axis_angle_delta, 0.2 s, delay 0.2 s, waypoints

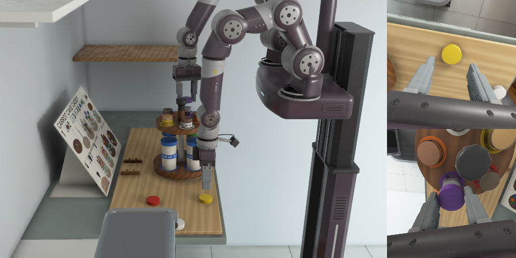R 405 -65 270, 0 1 -100, 96 28 1, 43. L 345 228 87, 1 0 -100, 2 100 0, 56. Base. Camera 436 1548 798, -3 -93 -37, -100 3 1

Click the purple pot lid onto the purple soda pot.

right position: 0.0 0.2 -1.4; gripper: 3.3
left position: 0.1 0.0 0.0; rotation: -0.77 0.31 0.56 0.4
base: 0.0 0.0 0.0
